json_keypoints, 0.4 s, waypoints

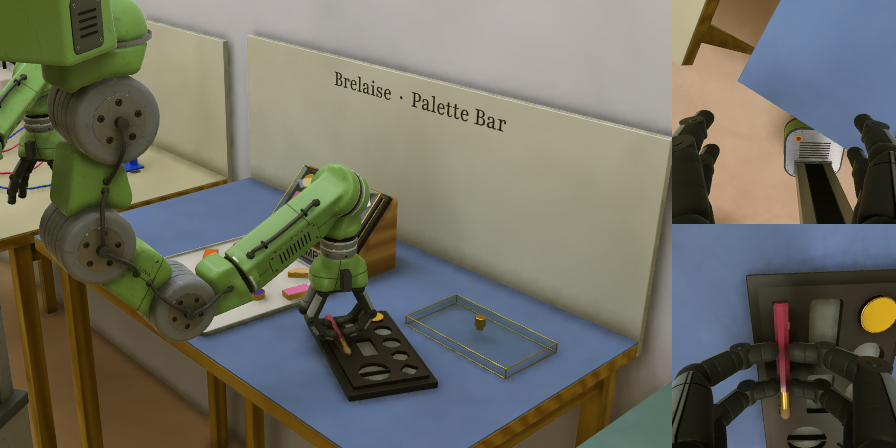R 366 -432 25, 0 0 -100, 53 -85 0, 6, tips 19 -11 131, 18 11 130, -18 11 131, -18 -11 132. L 587 243 108, 0 0 -100, 0 -100 0, 126, tips 18 74 147, 18 -74 147, -18 -74 147, -18 74 147. Base. Camera -905 -784 772, 89 25 -38, 27 -96 1
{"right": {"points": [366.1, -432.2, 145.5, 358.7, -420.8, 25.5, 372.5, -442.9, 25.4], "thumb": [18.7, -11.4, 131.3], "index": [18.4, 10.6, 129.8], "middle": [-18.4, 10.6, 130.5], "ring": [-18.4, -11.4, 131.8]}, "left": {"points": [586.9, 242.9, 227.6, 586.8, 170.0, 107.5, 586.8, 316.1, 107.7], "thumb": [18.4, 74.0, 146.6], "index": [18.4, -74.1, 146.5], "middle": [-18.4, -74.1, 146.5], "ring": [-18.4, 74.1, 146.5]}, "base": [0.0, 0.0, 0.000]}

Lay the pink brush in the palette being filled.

{"right": {"points": [365.6, -432.1, 138.8, 359.8, -423.4, 18.8, 370.4, -440.4, 18.7], "thumb": [18.7, -6.3, 127.6], "index": [18.4, 3.5, 125.6], "middle": [-18.4, 2.6, 125.6], "ring": [-18.4, -1.5, 125.9]}, "left": {"points": [586.6, 243.2, 227.2, 586.6, 170.2, 107.2, 586.6, 316.3, 107.3]}, "base": [-0.1, 0.2, 0.000]}
